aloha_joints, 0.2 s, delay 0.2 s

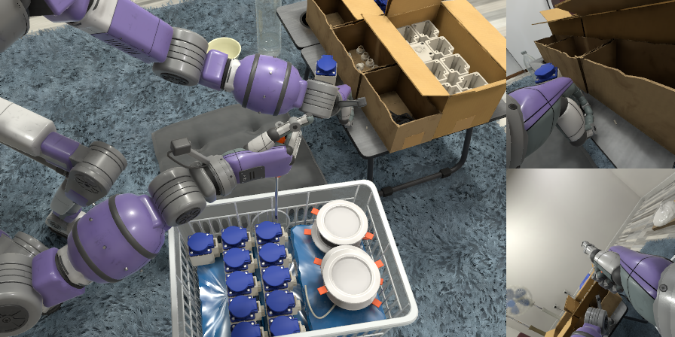R joints 68 0 -50 97 -151 19 -102, 545 253 578, -9 100 0, 100 9 0, 0, tips 66 95 79, 22 43 69, 5 43 69, -12 40 67. L joints 67 29 -1 54 -15 -65 116, 587 557 268, 35 12 -93, 33 -94 0, 0, tips 17 -38 106, 19 -50 107, 6 -44 70, -10 -41 63. Torso joints 22. Camera 751 -225 1166, -29 50 -82, 89 44 -4
[1.172, 0.499, -0.023, 0.937, -0.263, -1.130, 2.020, 0.00, 0.017, -0.038, 0.106, 0.019, -0.050, 0.107, 0.006, -0.044, 0.070, -0.010, -0.041, 0.063, 1.181, 0.007, -0.877, 1.689, -2.636, 0.335, -1.776, 0.00, 0.066, 0.095, 0.079, 0.022, 0.043, 0.069, 0.005, 0.043, 0.069, -0.012, 0.040, 0.067, 0.022]

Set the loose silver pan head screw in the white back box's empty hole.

[1.023, 0.570, -0.015, 1.092, -0.129, -0.994, 1.833, 0.00, 0.017, -0.039, 0.106, 0.019, -0.049, 0.107, 0.006, -0.044, 0.071, -0.010, -0.041, 0.063, 1.181, 0.007, -0.877, 1.690, -2.638, 0.337, -1.776, 0.00, 0.064, 0.096, 0.079, 0.023, 0.044, 0.066, 0.006, 0.045, 0.064, -0.012, 0.041, 0.064, 0.022]
